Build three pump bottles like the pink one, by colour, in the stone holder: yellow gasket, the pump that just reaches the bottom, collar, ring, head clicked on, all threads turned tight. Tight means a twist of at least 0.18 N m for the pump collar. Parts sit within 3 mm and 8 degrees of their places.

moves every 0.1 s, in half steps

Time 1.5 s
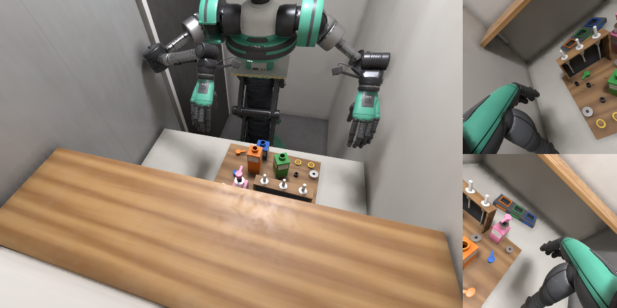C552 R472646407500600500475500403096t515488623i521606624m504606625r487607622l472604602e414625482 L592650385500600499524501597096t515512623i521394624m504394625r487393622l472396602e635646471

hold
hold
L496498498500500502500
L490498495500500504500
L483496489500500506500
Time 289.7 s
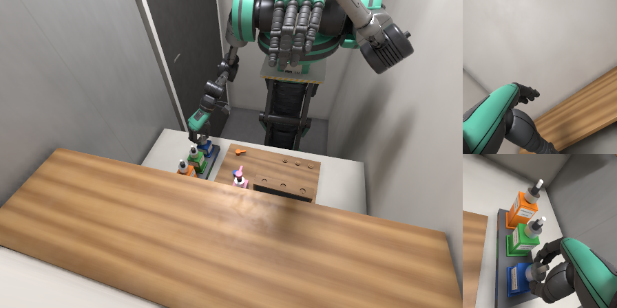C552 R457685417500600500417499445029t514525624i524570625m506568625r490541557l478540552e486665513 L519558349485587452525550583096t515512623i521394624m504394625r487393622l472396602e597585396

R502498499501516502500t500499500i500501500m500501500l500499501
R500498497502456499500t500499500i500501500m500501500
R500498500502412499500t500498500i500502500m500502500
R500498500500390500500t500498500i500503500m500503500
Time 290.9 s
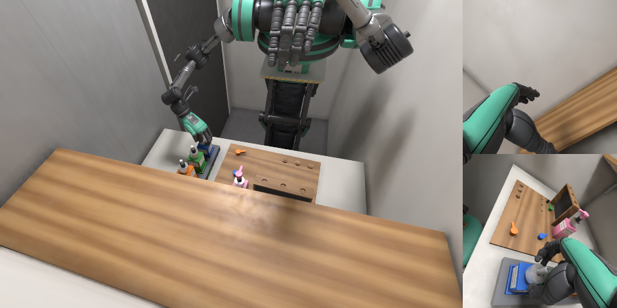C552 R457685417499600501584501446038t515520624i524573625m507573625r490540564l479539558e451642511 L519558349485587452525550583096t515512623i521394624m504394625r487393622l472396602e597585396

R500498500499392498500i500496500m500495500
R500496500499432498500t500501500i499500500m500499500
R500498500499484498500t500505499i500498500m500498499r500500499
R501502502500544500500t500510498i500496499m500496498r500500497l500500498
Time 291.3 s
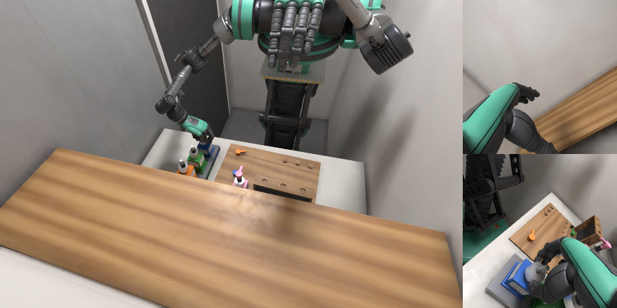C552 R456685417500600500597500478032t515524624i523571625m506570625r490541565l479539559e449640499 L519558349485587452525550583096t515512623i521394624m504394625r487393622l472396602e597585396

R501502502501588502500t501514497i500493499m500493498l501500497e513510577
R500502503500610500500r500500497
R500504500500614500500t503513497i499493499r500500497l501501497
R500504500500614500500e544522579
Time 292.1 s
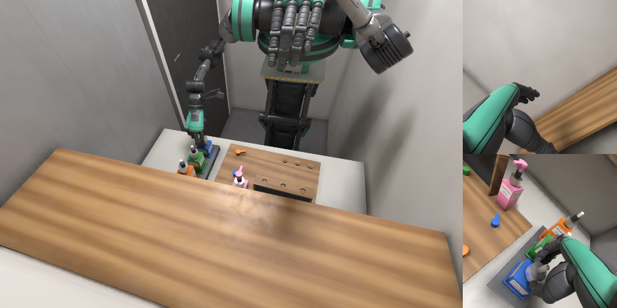C552 R456685417500600500479500402029t514525624i524569625m506569625r491540559l479540553e465651524 L519558349485587452525550583096t515512623i521394624m504394625r487393622l472396602e597586396

R502502499501616502500
R500502497501616502500
R500502497501608502500r500501499l500501499
R503502498501570502500
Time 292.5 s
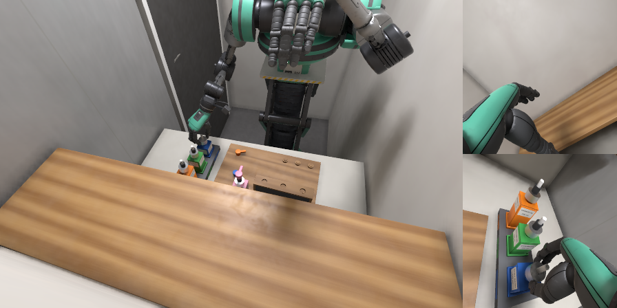C552 R456685417500600500417500444029t515525624i524569625m506568625r490542557l478541552e482663514 L519558349485587452525550583096t515512623i521394624m504394625r487393622l472396602e597585396

R503502498501530502500
R500502500
R500502500
hold
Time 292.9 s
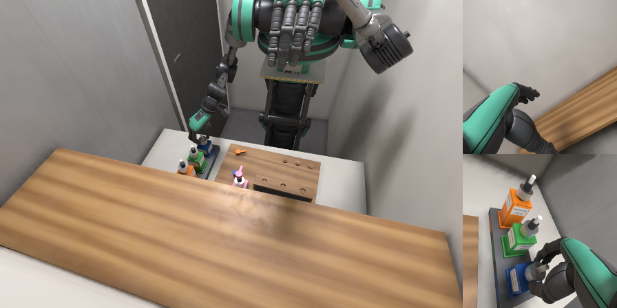C552 R456685417499600500414499450029t515525624i524569625m506569625r490542556l478541551e484665511 L519558349485587452525550583096t515512623i521394624m504394625r487393622l472396602e597585396

hold
R502500499500498500500t502509498i499496499m500497499r500501499
R500500500500488500500t500502500i500499500m500499500r500501500
R499498498500450500500t500499500i500501500m500501500r500499500
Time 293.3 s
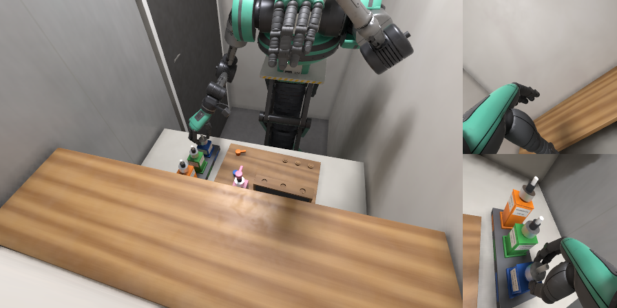C552 R457685417499600500415499447030t515525624i524570625m506569625r490543556l478541551e484665511 L519558349485587452525550583096t515512623i521394624m504394625r487393622l472396602e597586396

R500498500502412499500t500499500i500501500m500501500r500499500
R500498500500390497500t500498500i500502500m500502500
R500498500499386498500t500498500i500503500m500503500
R500498500499386498500t500497500i500504500m500504500
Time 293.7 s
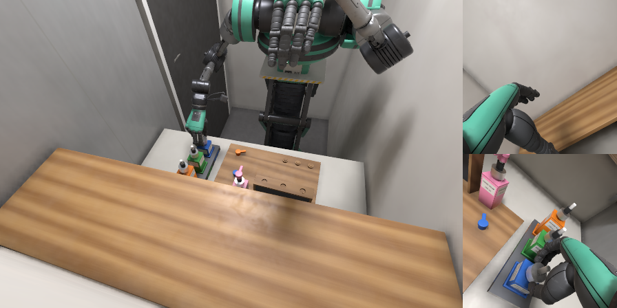C552 R457685417499600501479501402035t515522624i524573625m506572625r490542556l478541551e469654522 L519558349485587452525550583096t515512623i521394624m504394625r487393622l472396602e597586396

R500498500499386498500e416430506
R499496498498386497500t500498500r500499502l500500502
R499496498498386497500m500501500r500499506l500499503e438456453
R499498498499386498500t500499500r500500505
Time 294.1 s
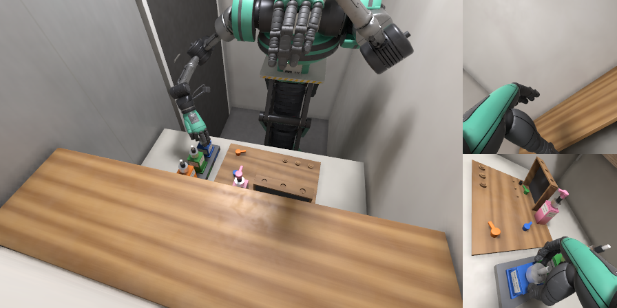C552 R457685417499600501547501412040t515520624i524575625m506574625r490541558l478541553e454642519 L519558349485587452525550583096t515512623i521394624m504394625r487393622l472396602e597585396

R499498498499384498500t500503500i500497500m500498500r500500508l501498507
R499498498500384497500t500505500i500495500m500496500
R500498500500392497500i500495500m500496500
R502496499499434498500t500503500i500496500m500496500
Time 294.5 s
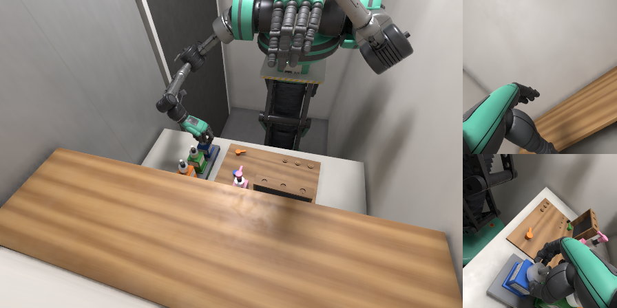C552 R456685417499600500596501472033t515523624i524571625m506571625r490541566l479539559e447639501 L519558349485587452525550583096t515512623i521394624m504394625r487393622l472396602e597585396

R500498500500484500500i499499500m499500500r500500499
R501502502500544500500t500507498i499497499m500498499r500500497l500500498e507506537
R500502503500588500500t501513497i499495499m500496499
R501502504500610500500m500495498r500500497l501500497
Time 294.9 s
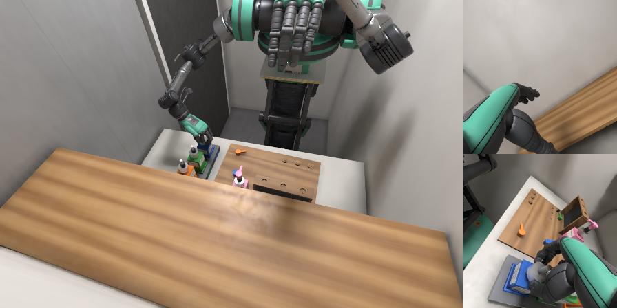C552 R456686417499600500584501445030t515525624i524570625m506570625r490541564l479539558e448639506 L519558349485587452525550583096t515512623i521394624m504394625r487393622l472396602e597585396

R501502502500614500500t502513497i499493498m500493498r500500497l501501497e525506590
R502502499500614500500i499492498
R500502500500614500500r500500497l500500498e550530560
R500502500500614503500i499494499r500500497l500500498
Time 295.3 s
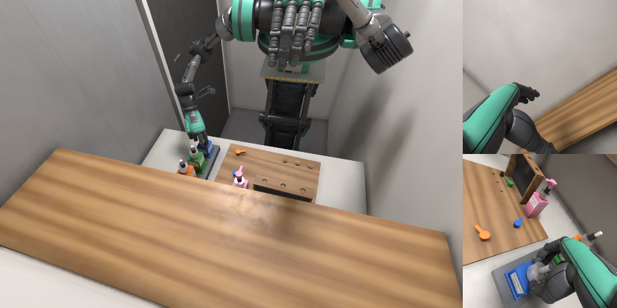C552 R457686417500600501518501402029t514525624i524569625m506569624r490541560l479540555e455642523 L519558349485587452525550583096t515512623i521394624m504394625r487393622l472396602e597585396

R500502500500614503500e576564514
R500502500500614503500r500501497l500501498
R499500498501616502500
R499500498501616502500
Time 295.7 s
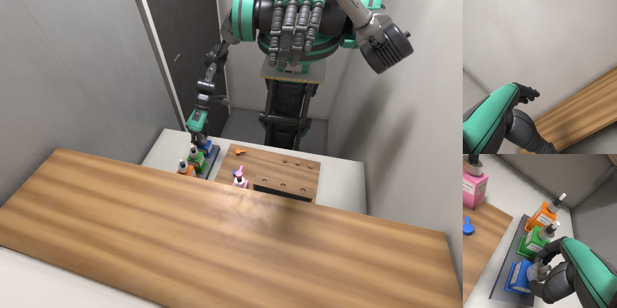C552 R456686417500600500441500419029t515525624i524569625m506569624r491541557l479541553e471656522 L519558349485587452525550583096t515512623i521394624m504394625r487393622l472396602e597585396

R500500497501608502500t502510498i499495499m500496499l500500499
R502500499501568502500t501503500i500498500m500499500l501500500
R502498499501516502500t500499500i500501500m500501500r500500501l500500501
R500498500501456502500t500499500i500501500m500501500l500500501
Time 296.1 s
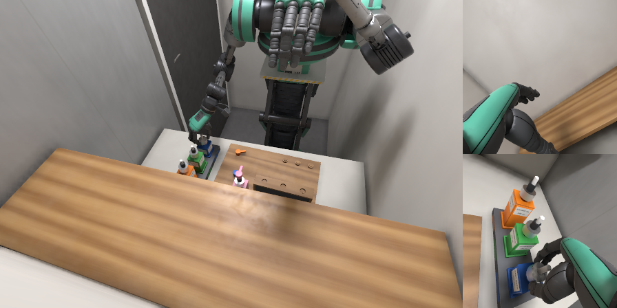C552 R457686417500600500416500446031t515524624i524570625m506570625r491541557l479541552e481663513 L519558349485587452525550583096t515512623i521394624m504394625r487393622l472396602e597585396

R498496501501412502500t500499500i500502500m500502500
R500496500500390500500t500498500i500503500m500503500
R500498500500386497500t500497500i500503500m500503500
R502498499500386497500m500501500
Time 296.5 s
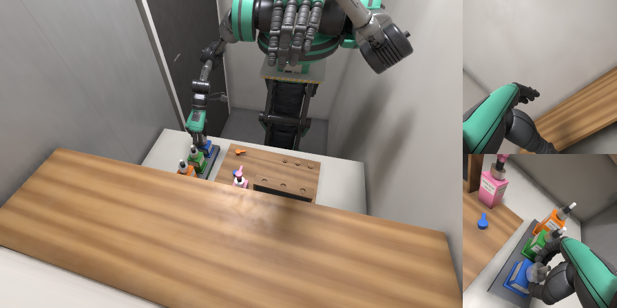C552 R456686417499600501479501402037t515521624i524573625m506573625r491541558l478541553e466652524 L519558349485587452525550583096t515512623i521394624m504394625r487393622l472396602e597585396

R502498499499386498500i500502500m500501500r500500502l500500502e416424503
R500498500499384498500t500499500r500498503l500499504e429438476
R499498498499384498500t500499500m500501500r500498503
R499496498498386497500r500498503l501499504
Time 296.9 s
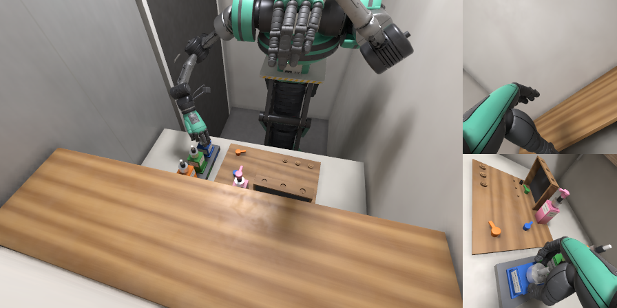C552 R457686417498600501556502417040t515520624i524575625m506574625r491539561l478540557e451639520 L519558349485587452525550583096t515512623i521394624m504394625r487393622l472396602e597585396

R499498498498386497500t500503500i500497500m500498500r499501505l501499503e470492416
R499498498500384497500t500505500i500495500m500496500
R502498499500392497500i500495500l500500501
R502496499499432498500t500503500i500496500m500496500r500500501
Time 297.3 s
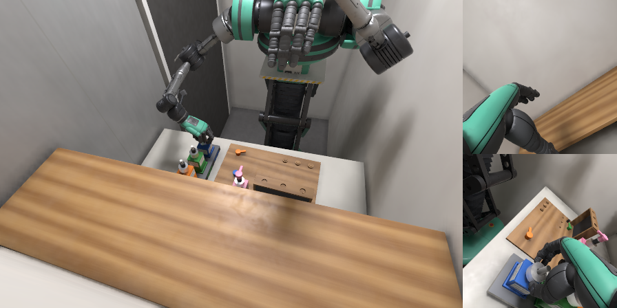C552 R456686417499600500598501478032t515523624i524570626m506571625r490540566l479539559e447638502 L519558349485587452525550583096t515512623i521394624m504394625r487393622l472396602e597586396

R502498499500482500500t500503499i500498499m500499500
R501500502500542500500t501508498i499497499m500498499r500500498l500500498
R500502503500588500500t501514497i499495499m500496499r500500497l501500497
R500502503500610500500i499494499r500500497e511494598
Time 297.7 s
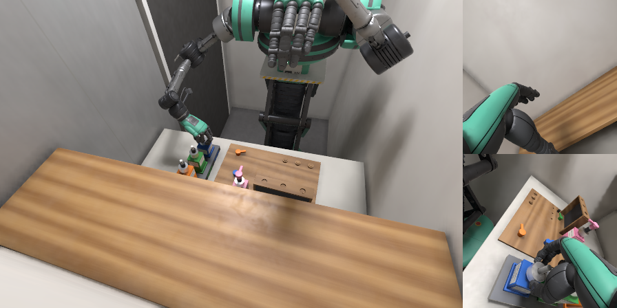C552 R456686417499600501584501445029t515526624i524570625m506570625r490540564l479539557e447637507 L519558349485587452525550583096t515512623i521394624m504394625r487393622l472396602e597586396

R500502500500614500500i499493499m500494499r500500497l501501497
R500502500500614500500i499492498r500500497e529506580
R502502499500614500500t502512497l500500498
R502502499500614503500r500500497l500500498e559548542
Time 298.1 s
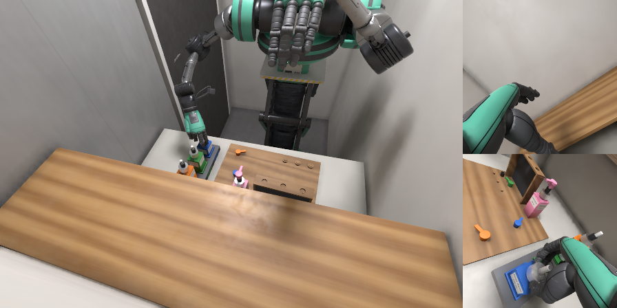C552 R457686417500600501519501402029t514525624i524568625m506569625r490540561l479540555e452638523 L519558349485587452525550583096t515512623i521394624m504394625r487393622l472396602e597585396

R500502500500616503500
R500502500498616501500t503514497i499494499r500501497l500501498
R499502498500616503500
R499502498501616502500
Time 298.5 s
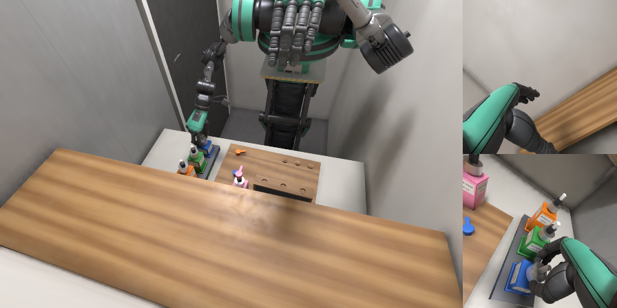C552 R456686417500600500450500413029t515525624i524569625m506569625r490541558l478541553e468653523 L519558349485587452525550583096t515512623i521394624m504394625r487393622l472396602e597585396

R500502497501608502500t502513497r500501498l500501498
R502500499501570502500
R502500499501528502500
Rr499502499
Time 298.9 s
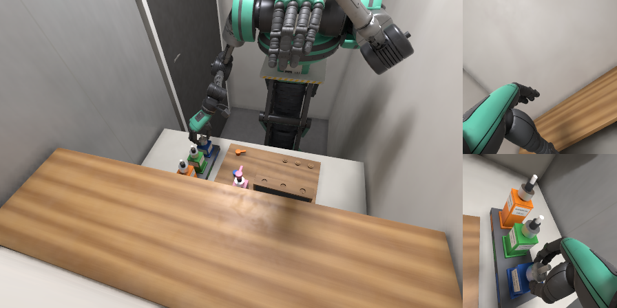C552 R457686417499600500414499449029t515525624i524569625m506569625r490542556l478542551e478662513 L519558349485587452525550583096t515512623i521394624m504394625r487393622l472396602e597585396

hold
Rt501510498i499495499m500496499r500501500
R500500500t500503500i500498500m500499500r500499500
R500498500500490500500t500499500i500501500m500501500
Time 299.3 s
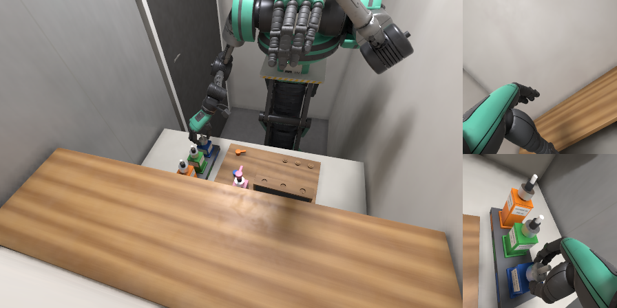C552 R457686417499600500414499448030t515524624i524569625m506569625r490542556l478542551e478662512 L519558349485587452525550583096t515512623i521394624m504394625r487393622l472396602e597585396

R500498500502452499500t500499500r500499500
R498498501502412499500t500499500i500502500m500502500
R498496501500390500500t500498500i500503500m500503500
R500496500499386498500t500496500i500504500m500504500
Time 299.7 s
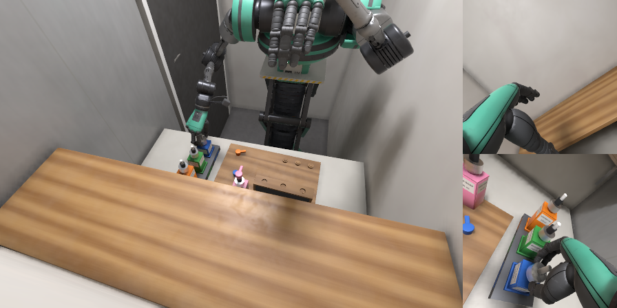C552 R456686417499600502450501413034t515523624i524571625m506572625r490542556l478542551e468654522 L519558349485587452525550583096t515512623i521394624m504394625r487393622l472396602e597585396

R502496499499384498500r500500501l500500501
R500496500498384497500i500502500r500498503l500499504
R499496498498386497500r500499506l500499503e429432476
R499498498498388497500i500501500l501498505
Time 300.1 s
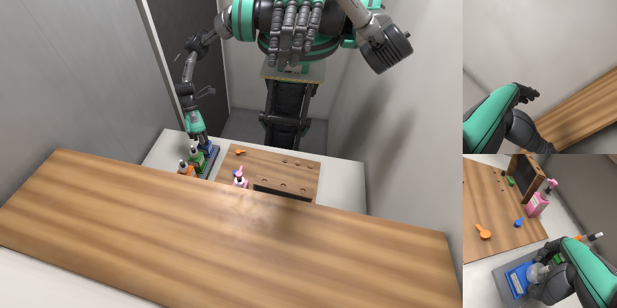C552 R457686417499600501538502408040t515519624i524574625m506575625r490540560l478541554e451637523 L519558349485587452525550583096t515512623i521394624m504394625r487393622l472396602e597586396

R500498497499386498500r500500503l500500503e466484431
R499496498499384498500t500503500i500497500m500497500r500500505l501499505
R500496497500384497500t500505500i500495500m500495500
R502498499500394497500i500495500
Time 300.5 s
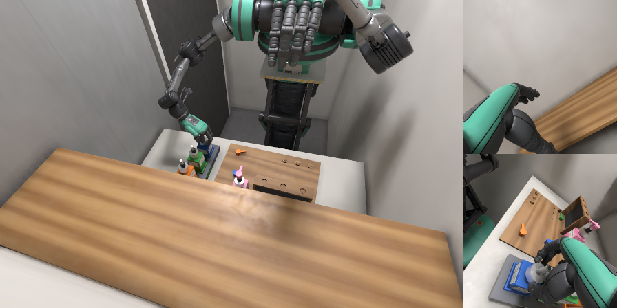C552 R456686417499600501593501464034t515522624i524571625m506571625r490540565l479539559e446635507 L519558349485587452525550583096t515512623i521394624m504394625r487393622l472396602e597585396

R502498499500432497500t500501500i500499500m499500500
R500498500500482500500t500504499i500498499m500498499r500500499
R501500502500544500500t501510498i499496499m500496499r500500497l500500498
R500502503500588500500t501514497i499493499m500493498l501500497
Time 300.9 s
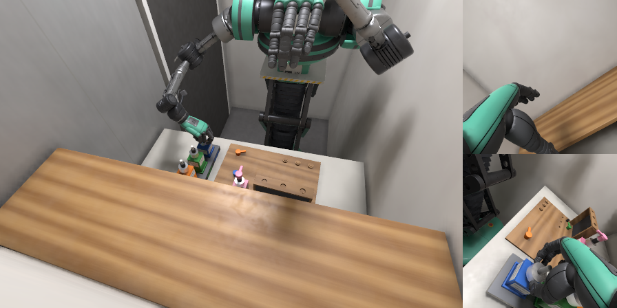C552 R456686417499600501593501463030t515525624i524569625m506570625r490540564l479539558e445636502 L519558349485587452525550583096t515512623i521394624m504394625r487393622l472396602e597585396

R500504503500610500500r500500497e505486597
R501504502500614500500t502513497m500493498r500500497l501501497
R501504502500614500500i499494499r500500497e521496581
R502502499500614503500r500500497l500500498
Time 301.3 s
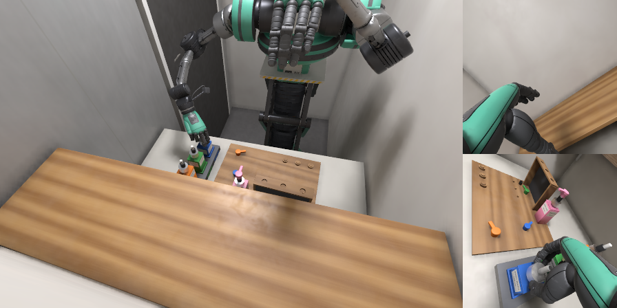C552 R456686417500600501538501408029t515525624i524568625m507569624r490540561l479540555e447633520 L519558349485587452525550583096t515512623i521394624m504394625r487393622l472396602e597586396

R502502499500614503500r500500497l500500498e552546542
R499502498498616501500
R497502500498616501500t502514497r500501498l500501498
R499502498500616503500
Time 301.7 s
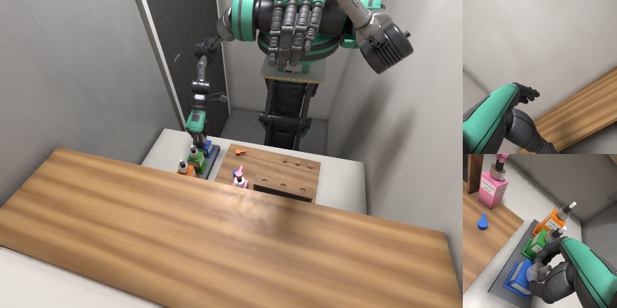C552 R457686417500600500460500409029t515525624i524568625m507569624r490541558l479540553e460646525 L519558349485587452525550583096t515512623i521394624m504394625r487393622l472396602e597585396

R499502498501616502500
R499502498501608502500t501510498i500496499m499496499r500501499l500500499
R502500499501568502500t500504500i500499500m500498500r499500500l501500500
R502498499501518502500t500499500i500501500m500501500r500499500l500500501
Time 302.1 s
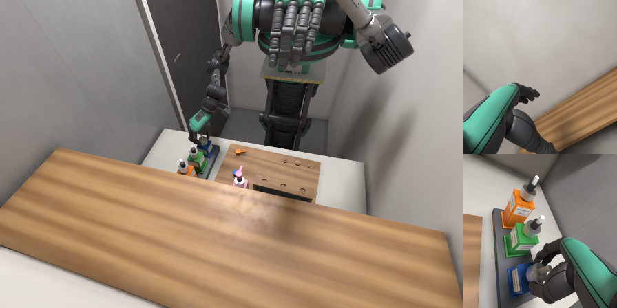C552 R457686417499600500415499447030t514524624i524568625m506570625r490541557l479541552e474659514 L519558349485587452525550583096t515512623i521394624m504394625r487393622l472396602e597585396

R498498501503458500500i500502500r500499501l500500501
R500498503503412500500t501499500i500502500m500502500
R500498503500390500500t500498500i500503500m500503500
R500498500499386498500t500496500i500503500m500504500
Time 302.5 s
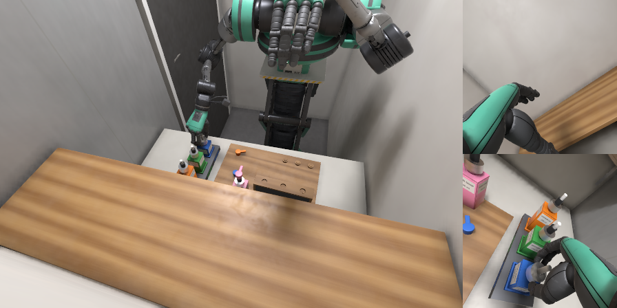C552 R456686417499600501460500409035t515522624i524571625m506572625r490540558l478541553e464651523 L519558349485587452525550583096t515512623i521394624m504394625r487393622l472396602e597585396

R502498499499386498500t500497500m500502500
R502496499499384498500i500503500m500501500r500500503l501499502e419408496
R499496498499386498500t500499500m500501500r500500504l501498503
R498496497498386497500r500499504l501498503e454460449
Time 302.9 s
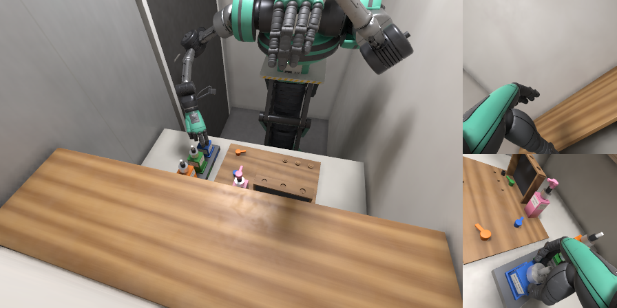C552 R457686417498600501538502407040t515519624i524575625m506574625r490540561l479539555e448633523 L519558349485587452525550583096t515512623i521394624m504394625r487393622l472396602e597586396

R499498498500386497500r500500502l500499503
R500498497499384496500t500503500i500497500m500498500r500500504l500500504
R499496498499384498500t500505500i500495500m500496500
R502496499499392498500t500505500i500495500
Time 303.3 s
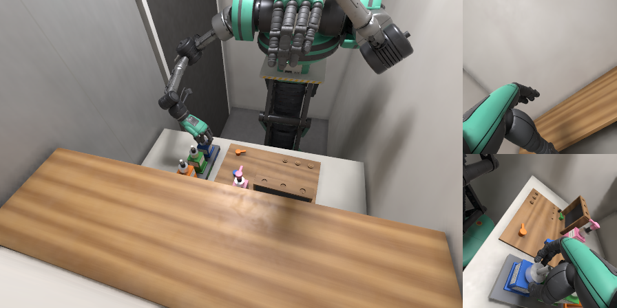C552 R456686417499600500593501464034t515522624i524571625m506572625r491540565l479539559e444633507 L519558349485587452525550583096t515512623i521394624m504394625r487393622l472396602e597585396

R502496499499432498500t500504500i500496500m500496500
R502498499502482499500i500499500m500499500
R501502502502542499500t500508498i499496499m500498499r500501498l500501498
R500502503500588500500t501513497i499494499m500496499r500500497l501500497
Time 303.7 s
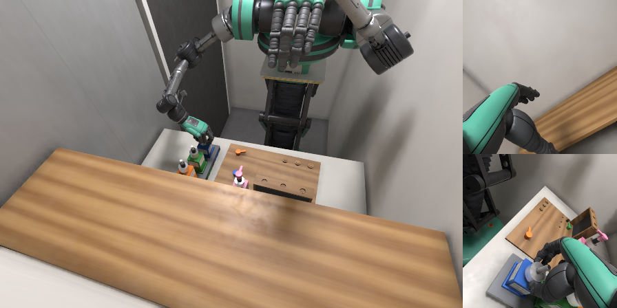C552 R456686417500600501593501463030t514525624i524570625m506570624r491540565l479539559e445634502 L519558349485587452525550583096t515512623i521394624m504394625r487393622l472396602e597585396

R501504504500610500500t501513497l501500497e499474599
R501504502500614500500t503513497i499492498m500494499r500500497l501500497
R503504500500612500500i499491498r499500497e520496577
R503504500498610501500l500500498e541532562
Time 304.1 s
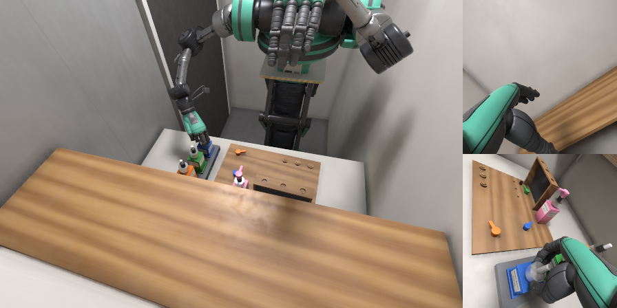C552 R456686417500600501539501408029t514525624i524569625m507569624r490540561l479539555e445630520 L519558349485587452525550583096t515512623i521394624m504394625r487393622l472396602e597585396

R503504500500612503500t503514497r500500497l500500498e560564543
R500504500501614502500
R500502500500616500500t504514497i499493499r500501497l500501498
R500502500498616501500
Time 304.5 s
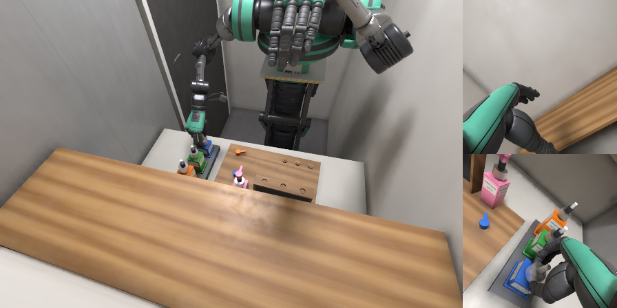C552 R456686417500600500461500408029t514525624i524569625m507568624r490540558l479540553e458644525 L519558349485587452525550583096t515512623i521394624m504394625r487393622l472396602e597585396

R500504497500616503500
R500502497501612502500t504513497m499496499r500501499l500501499
R503502498501576502500t503512497i499494498m499497499
Rt503511498r500501499l500501499
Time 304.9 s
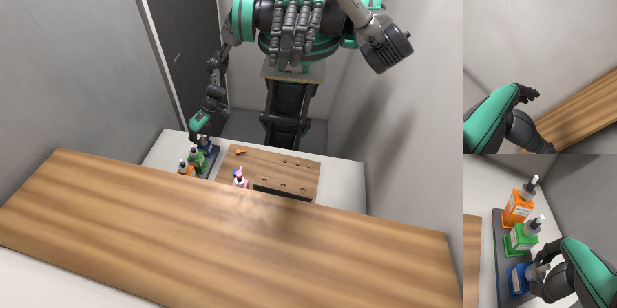C552 R457686417499600499414499448029t515525624i524569625m506568625r490541557l478541552e473659514 L519558349485587452525550583096t515512623i521394624m504394625r487393622l472396602e597585396

Rt503510498r499501499l500501499
Rt503512498i499493499m500496499
R500502500t503514497i499492499r500501499
hold
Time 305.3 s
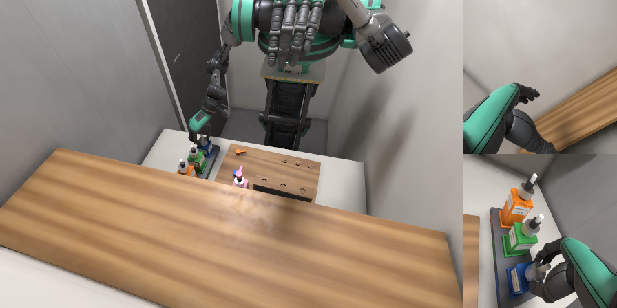C552 R456686417499600500414499449029t515525624i524569626m506569625r490542556l478542551e473659513 L519558349485587452525550583096t515512623i521394624m504394625r487393622l472396602e597585396

Rt502510498i499494499m500497499r500501500
Rt501503500i500498500m500499500r499500500
R500500500502486499500t500499500i500501500m500501500
R500498500502448499500t500498500i500502500r500499500
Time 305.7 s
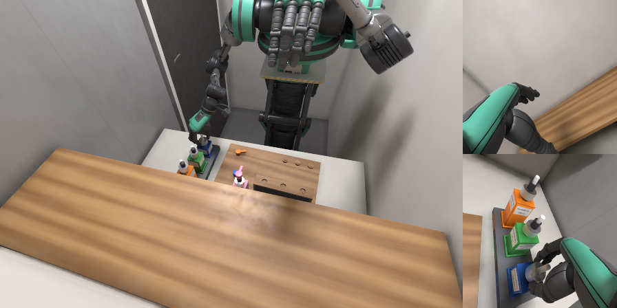C552 R457686417500600500418500443031t515524625i524570626m506569625r489542556l478542551e472659514 L519558349485587452525550583096t515512623i521394624m504394625r487393622l472396602e597585396

R498498501500408500500t500498500m500502500
R498498501500390500500t500498500i500503500m500503500
R501498502499386498500t500496500i500504500m500505500
R500498500499384498500m500503500r500500501l500500501
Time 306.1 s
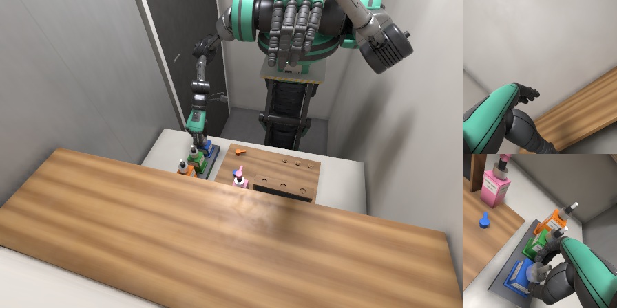C552 R457686418499600501481501402038t515520624i524574626m506573625r490542556l478542551e459645525 L519558349485587452525550583096t515512623i521394624m504394625r487393622l472396602e597585396

R499498498499384498500r500500503l500499501e422408494
R499496498499388498500r500499503l501498505
R499496498499390498500m500501501r500499507l501499503e459464448
R499498498499390498500r500500504l501499505
